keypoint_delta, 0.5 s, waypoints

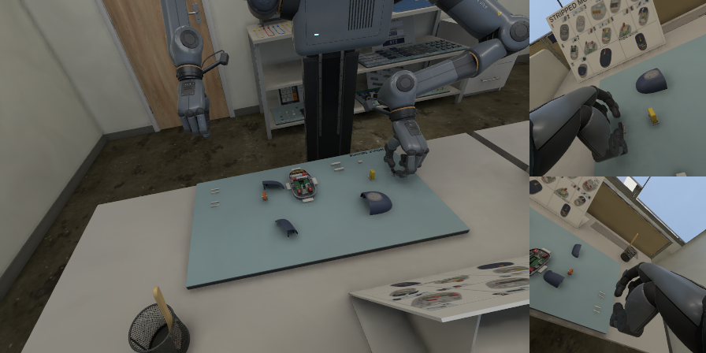R -200 323 598, 0 100 0, -3 0 -100, 2, tips 17 33 108, 25 59 109, 6 44 75, -13 40 67. L 295 482 551, -20 98 -7, -32 0 95, 10, tips 18 -28 107, 26 -65 109, 6 -44 75, -13 -41 67. Base. Camera 1259, -9 63 77, 99 14 0

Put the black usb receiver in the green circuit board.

R500500500500500504500500495t500500500i499500500m500500499r500500499 L499502501503500493499500505t500496501i500505500m500500500r500500500 B500500500
